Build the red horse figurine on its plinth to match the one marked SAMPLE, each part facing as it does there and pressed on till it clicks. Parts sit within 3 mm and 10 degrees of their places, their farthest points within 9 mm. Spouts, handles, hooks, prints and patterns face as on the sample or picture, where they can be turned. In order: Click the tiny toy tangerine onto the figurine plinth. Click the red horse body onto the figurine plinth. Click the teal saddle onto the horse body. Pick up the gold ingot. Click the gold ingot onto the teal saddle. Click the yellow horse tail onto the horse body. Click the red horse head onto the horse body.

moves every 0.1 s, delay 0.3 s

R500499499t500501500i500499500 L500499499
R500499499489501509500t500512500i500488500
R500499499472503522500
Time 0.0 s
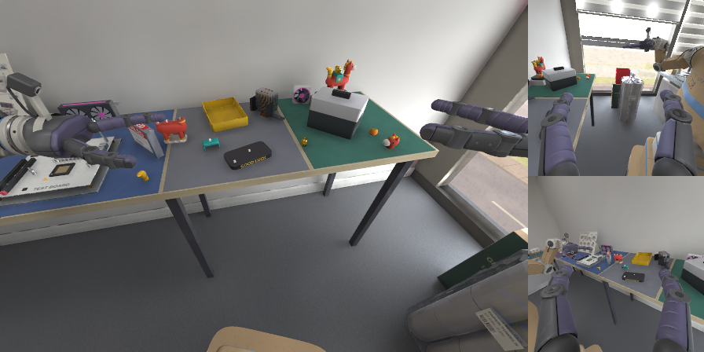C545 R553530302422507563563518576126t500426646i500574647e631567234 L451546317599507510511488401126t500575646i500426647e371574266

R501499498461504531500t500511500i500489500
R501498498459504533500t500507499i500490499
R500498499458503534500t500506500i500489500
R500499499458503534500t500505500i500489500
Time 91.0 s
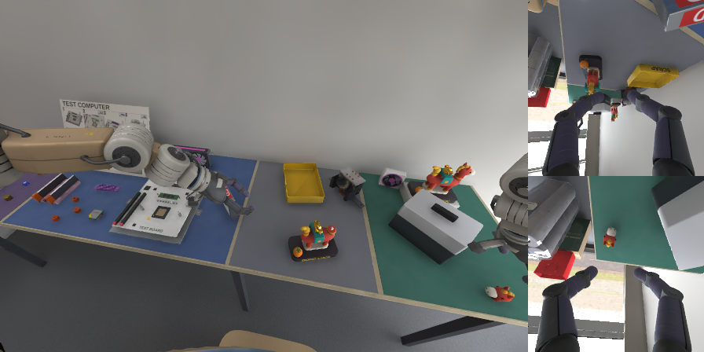C545 R651626293557581489515503599054t500464646i500535647e621536263 L487614336564574519473498596035t500526646i500475646e393545303

R506518494501505497500
R505518496
R504518496
R502514497
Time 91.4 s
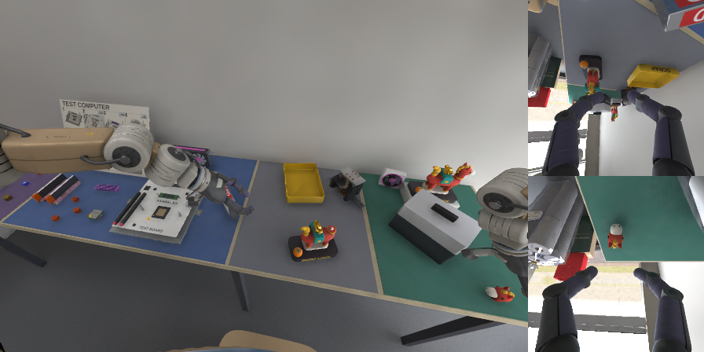C545 R657635290561577481530500595054t500464646i500535647e618545266 L487614336564574519473498596035t500526646i500475646e393545303

R501509498
R500503499
R499500499
hold
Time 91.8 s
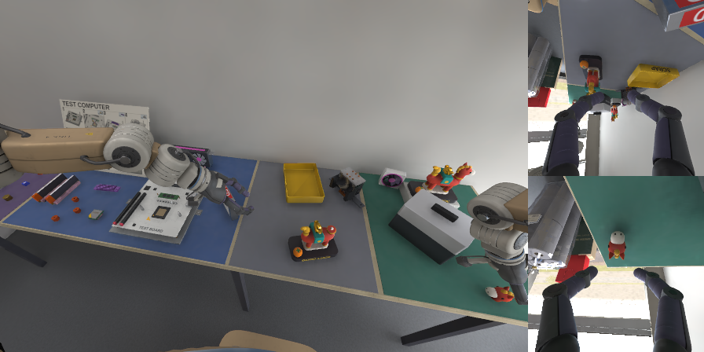C545 R658643289561577480531500595054t500464646i500535647e616550267 L487613336564574519473498596035t500526646i500475646e393545303

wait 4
R499498499
hold
hold
R502506498500501500500
R505514498500502500500e492520502
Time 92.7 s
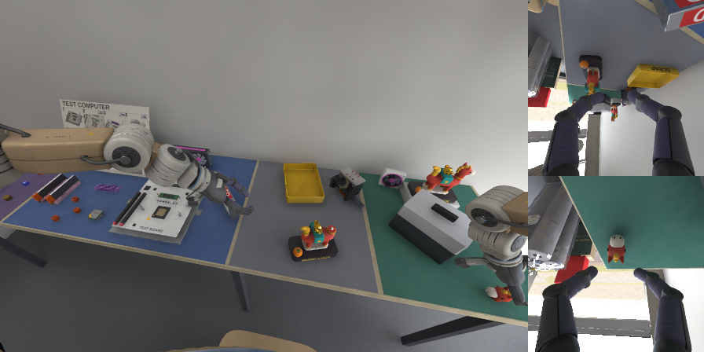C545 R658643289561577480531500595054t500464646i500535647e616550267 L487614336564574519473498596035t500526646i500475646e393545303

R506517497e492523501
R506517496e493522499
R505514496e494518500
R504510496e494513501
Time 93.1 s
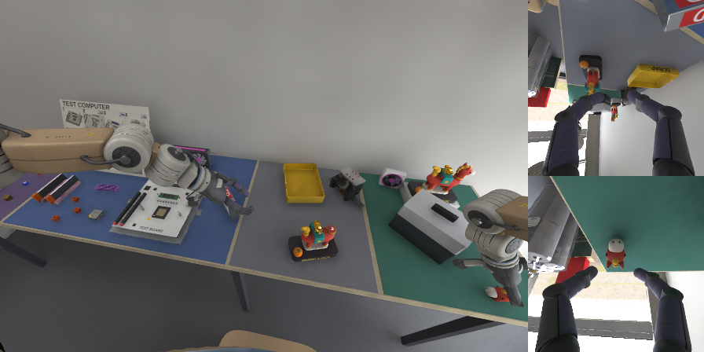C545 R661650288561577479533500594054t500464646i500535647e614556267 L487614336564574519473498596035t500526646i500475646e393545303

R502506498e495511501
R501504498
hold
R499499498500500500500
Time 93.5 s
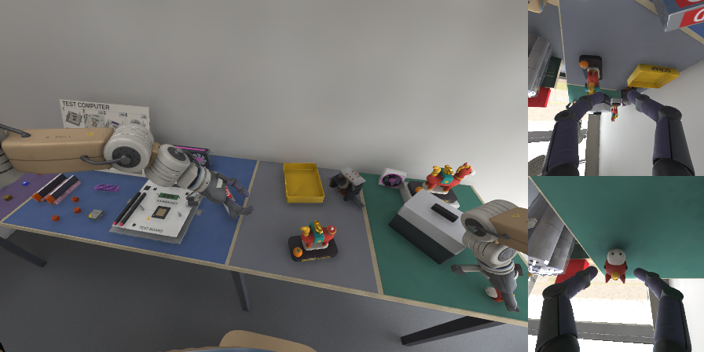C545 R662654288561577479533500594054t500464646i500535647e612562266 L487613336564574519473498596035t500526646i500475646e393545303

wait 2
Rt500505500i500495500
hold
Ri500495500
Rt500505500i500495500
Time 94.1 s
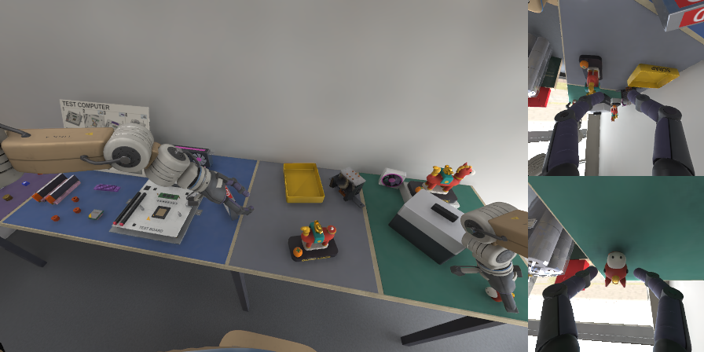C545 R663655287561577479533500594052t500465646i500534647e612563266 L487613336564574519473498596035t500526646i500475646e393545303

Rt500505500i500495500
Rt500505500i500495500
Rt500505500i500495500
Rt500505500i500495500
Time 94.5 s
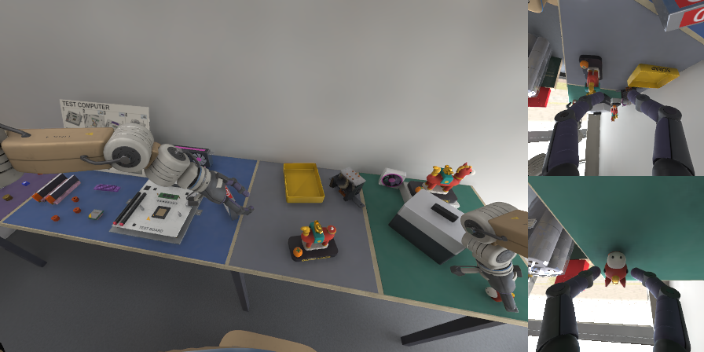C545 R663655288561577479533500594040t500472646i500528647e612563266 L487613336564574519473498596035t500526646i500475646e393545303

Rt500505500i500495500
Rt500499500i500495500
Rt500505498i500492497
Rt500514495i500478492
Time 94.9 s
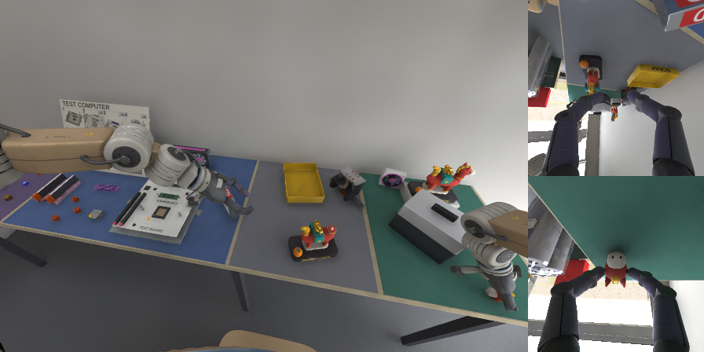C545 R663655288561577479533500594030t500477646i500523647e612563266 L487613336564574519473498596035t500526646i500475646e393545303

Rt500524490i500468484
Rt500525489i500467483
R499497499t500525490i500466483
R498492499500498500500t500524490
R496486499500495500500
R495484499500489500500
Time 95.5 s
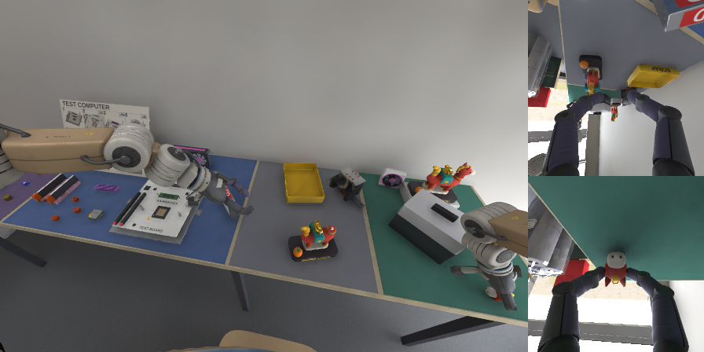C545 R663655288561577479533500594026t500478645i500521646e612563266 L487613336564574519473498596035t500526646i500475646e393545303

R494486499500484500500
R492487499500482500500e520486483
R490486500500481500500e519488481
R488486501500481500500
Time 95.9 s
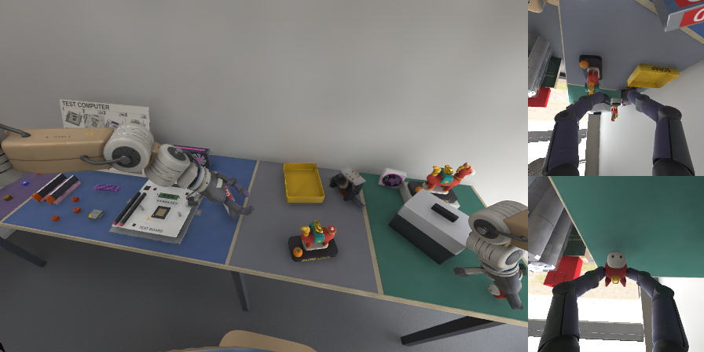C545 R661650288563577488518500598025t500478645i500521646e620555261 L487613336564574519473498596035t500526646i500475646e393545303

R487487502500481500500
R486488503500482500500e513493483
R486488503500483500500e512496482
R491492501500489500500e507497489
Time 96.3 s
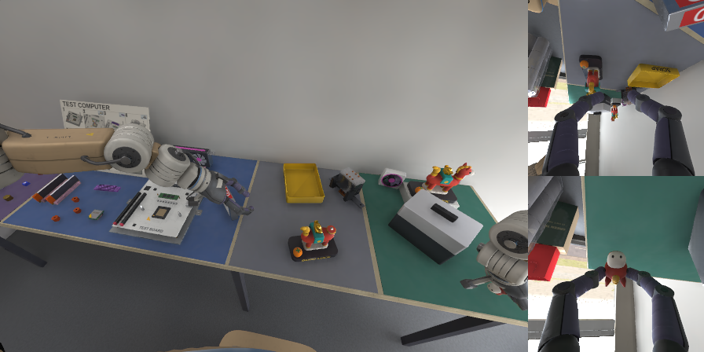C545 R655644290564577509485500599025t500478645i500521646e628549253 L487614336564574519473498596035t500526646i500475646e393545303

hold
hold
hold
R491494501501492500500
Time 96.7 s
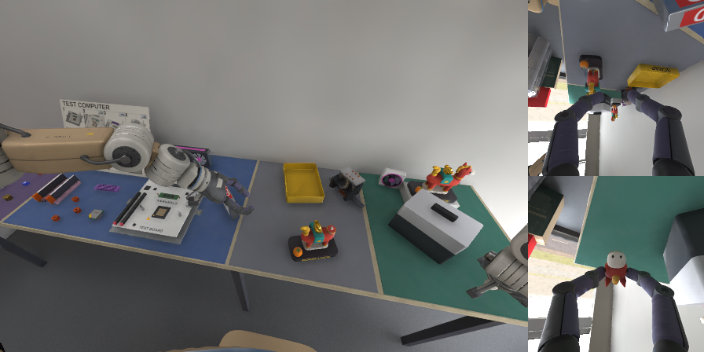C545 R652642291562577518472500596025t500478645i500521646e631548248 L487613336564574519473498596035t500526646i500475646e393545303

R484489503501484500500 L499498498
R481487504500481500500e511495480
R480488505500481500500e509497480
R479488506500481500500
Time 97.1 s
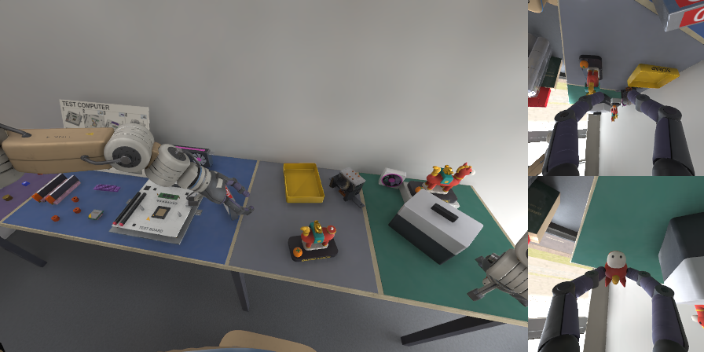C545 R648639293558577527458500591025t500478645i500521646e633546244 L487613336564574519473498596035t500526646i500475646e393545303

R478488506500481500500
R477489506500481500500e508498480
R477489506500481500500e506501479
R476489507501481500500e505499482
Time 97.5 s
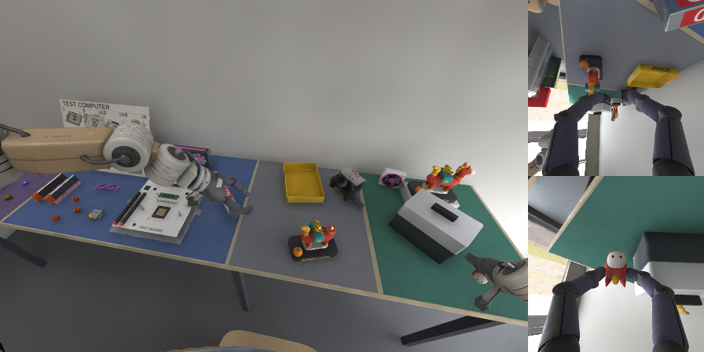C545 R639634296548577542434500575025t500478645i500521646e637544236 L487613336564574519473498596035t500526646i500475646e393545303

R475489507501481500500
R475490507500481500500
R475490508500480500500
R475490508500480500500
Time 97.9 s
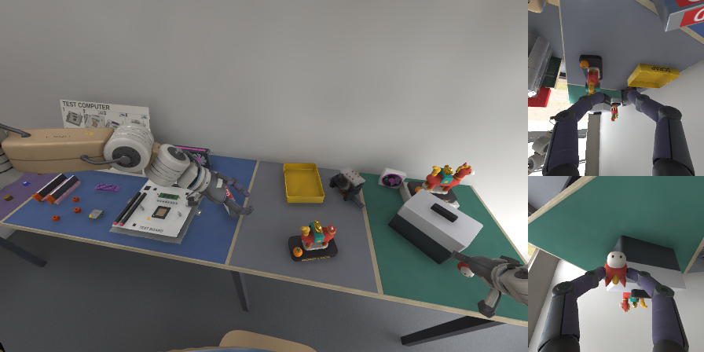C545 R629631299537576553417500556025t500478645i500521646e639544228 L487613336564574519473498596035t500526646i500475646e393545303

R474491508500481500500
R473491508500481501500
R473491509500481501500
R474492508501481500500
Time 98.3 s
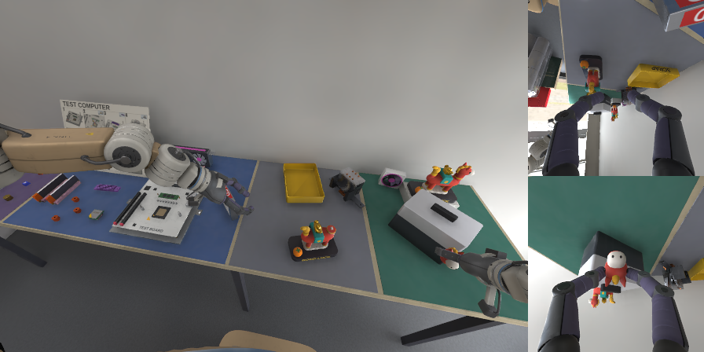C545 R618628304520577561405501530025t500478645i500521646e639543225 L487614336564574519473498596035t500526646i500475646e393545303

R474492508501481500500
R474492508500481500500
R474493509500481500500
R473494509500481500500e498495515
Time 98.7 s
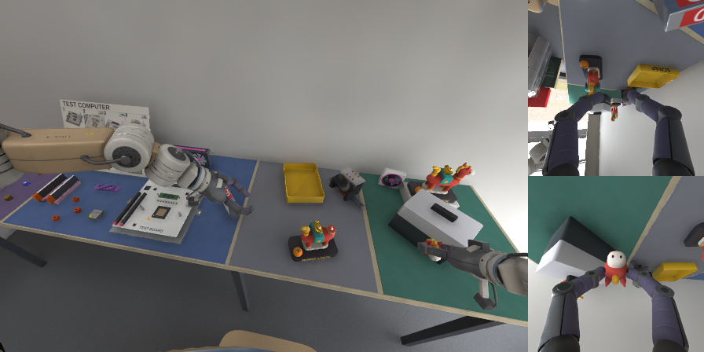C545 R606625308501576565400500501025t500478645i500521646e639543225 L487614336564574519473498596035t500526646i500475646e393545303

R473494509500481500500
R474494509500481500500
R475494508500481500500
R475494508500481500500
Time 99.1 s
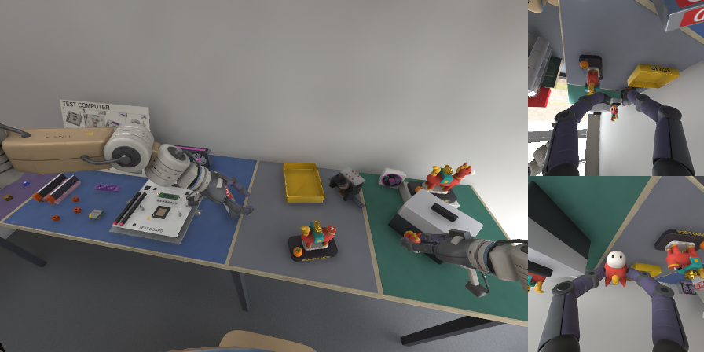C545 R594622312483576562404500472025t500479645i500521646e638541231 L487613336564574519473498596035t500526646i500475646e393545303

R475495508500482500500
R476496509500482500500
R477496509500481500500
R477496508500481500500
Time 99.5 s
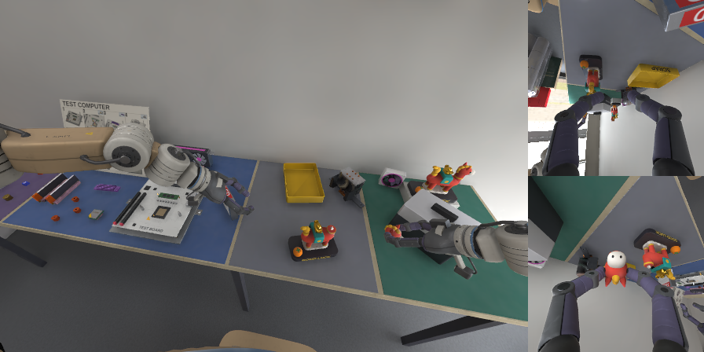C545 R583621316466577554416500446025t500479645i500521646e636540238 L487613336564574519473498596035t500526646i500475646e393545303

R477497507500481500500e487494526
R479498507500481500500
R480498507500482500500
R480499507500482500500
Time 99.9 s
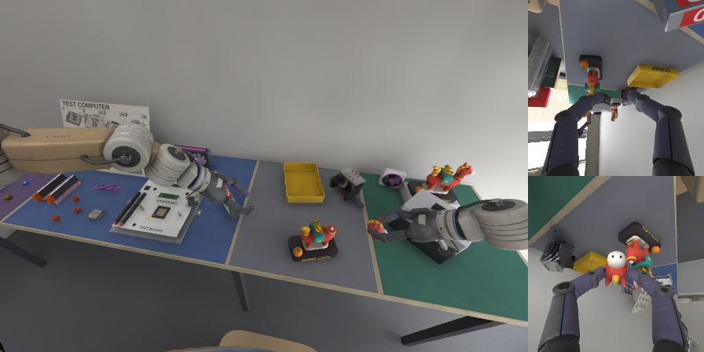C545 R572620320451577542435500424025t500479645i500521646e632538248 L487613336564574519473498596035t500526646i500475646e393545303

R481499507500481500500
R483500506500482500500
R484501506500481500500
R485501505501481500500
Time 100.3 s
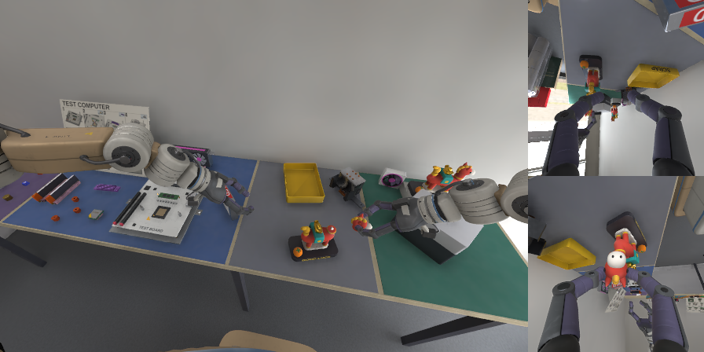C545 R564620323442577526459500409025t500478645i500521646e625538259 L487613336564574519473498596035t500526646i500475646e393545303

R486501505501482500500
R488502504500483500500
R490503503500484500500
R492502502500486500500
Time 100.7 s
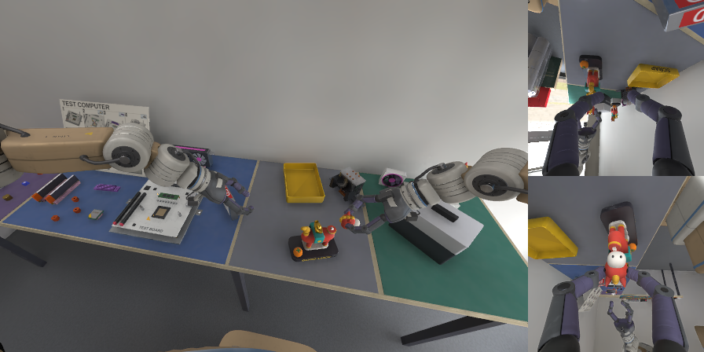C545 R556621326436576507490500401025t500478645i500521646e615538269 L487613336564574519473498596035t500526646i500475646e393545303

R494502501500490499500
R495503501500493499500
R495505500500495500500
R496506500
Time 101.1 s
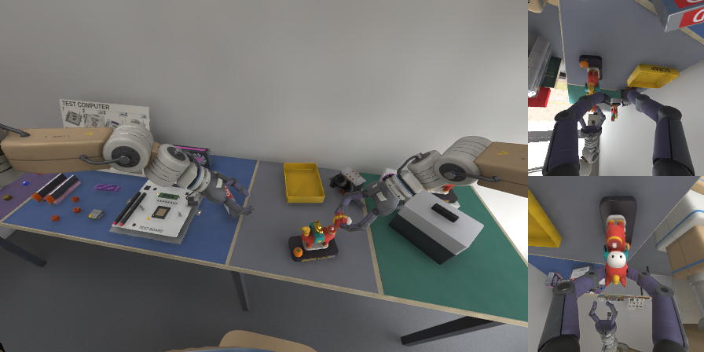C545 R553623327436577495508500400025t500478645i500521646e605539276 L487613336564574519473498596035t500526646i500475646e393545303

R497506500
R499503499
hold
hold
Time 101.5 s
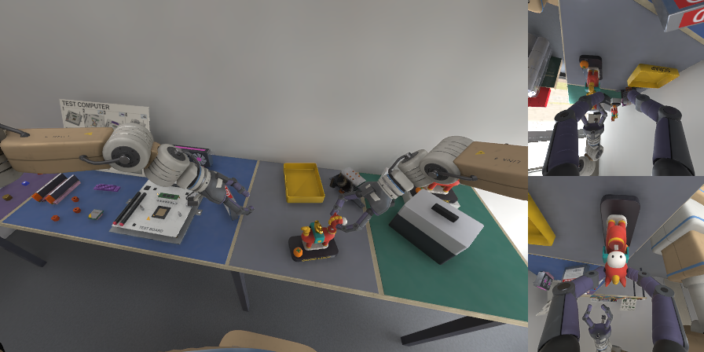C545 R552626328436577492512500401025t500478645i500521646e600541279 L487613336564574519473498596035t500526646i500475646e393545303

hold
hold
R500499498
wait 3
R501500498501500499500
R501501498
R500502498
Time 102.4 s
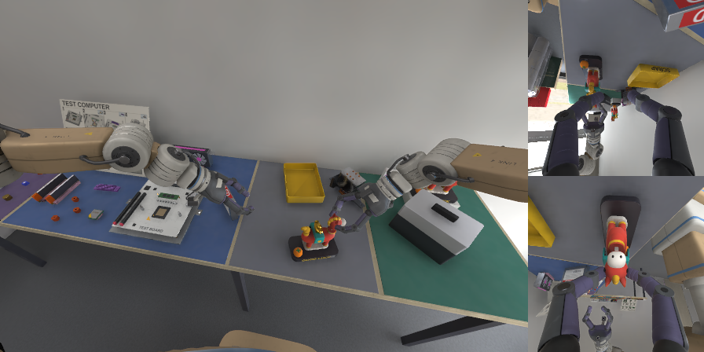C545 R552626328436577492512500401025t500478645i500521646e600542279 L487613336564574519473498596035t500526646i500475646e393545303

R500503498
R500502499
R500502498
R500503498
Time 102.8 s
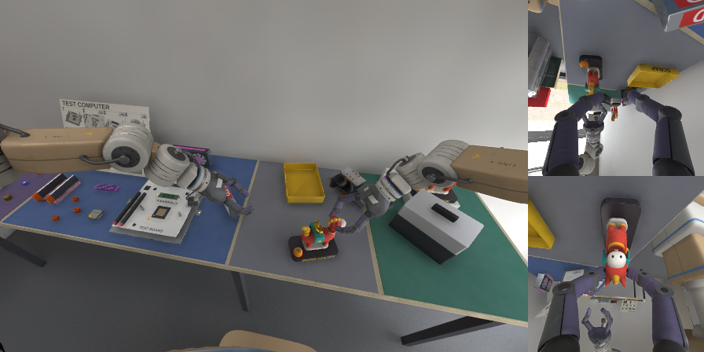C545 R552628328437577493512500401025t500478645i500521646e600542279 L487613336564574519473498596035t500526646i500475646e393545303

R500503498
R500503498
R501504498
R501506498500500499500
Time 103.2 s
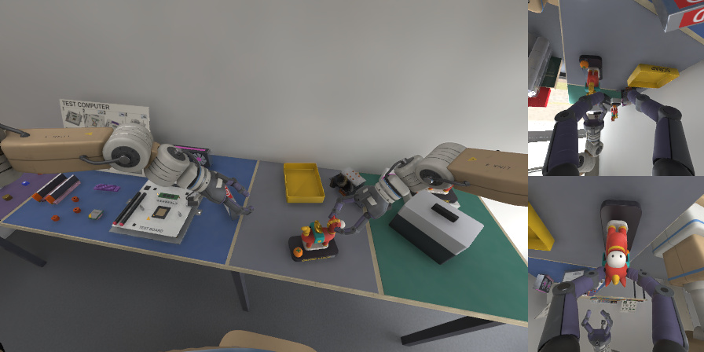C545 R552630328437577493512500401026t500478645i500521646e599544279 L487613336564574519473498596035t500526646i500475646e393545303

R502508498
R502510498
R502511498
R503510498
